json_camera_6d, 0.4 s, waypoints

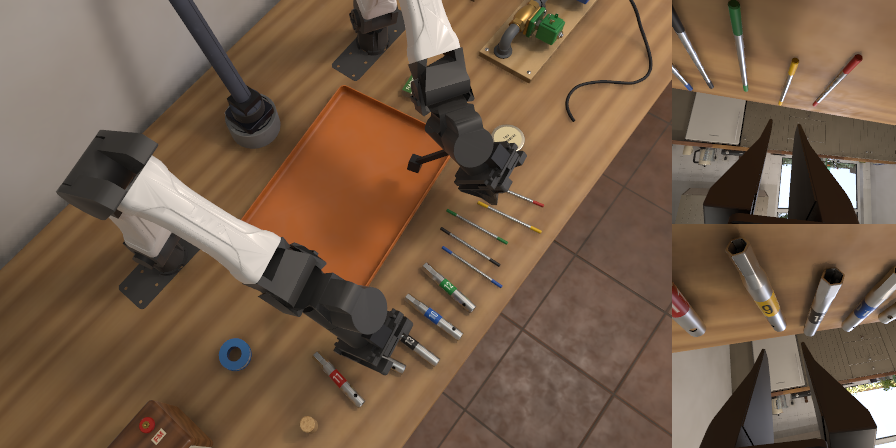R 72 196 881, 66 56 50, 49 -83 27, 32. L 268 -49 963, 70 57 43, 52 -82 23, 22. Camera 947, -9 -39 -92
{"right": {"position": [0.072, 0.196, 0.881], "rotation": [-0.567, -0.072, 0.820, 0.494, -0.827, 0.270], "gripper": 0.032}, "left": {"position": [0.268, -0.049, 0.963], "rotation": [-0.485, -0.060, 0.872, 0.521, -0.821, 0.234], "gripper": 0.022}}

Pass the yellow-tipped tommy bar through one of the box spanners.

{"right": {"position": [0.073, 0.215, 0.915], "rotation": [-0.602, -0.072, 0.795, 0.481, -0.828, 0.289], "gripper": 0.032}, "left": {"position": [0.275, -0.040, 1.004], "rotation": [-0.542, -0.055, 0.839, 0.508, -0.817, 0.274], "gripper": 0.022}}
